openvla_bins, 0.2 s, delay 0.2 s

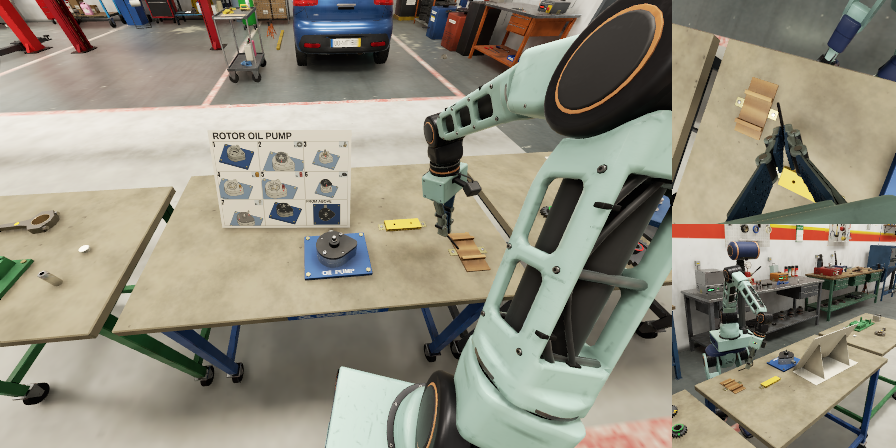R 301 12 668, 27 76 60, -76 55 -35, 4. Base. Head 12 48. Camera 601, 0 -67 -74

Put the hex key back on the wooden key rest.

156 132 138 104 167 155 0 128 128 128 128 128
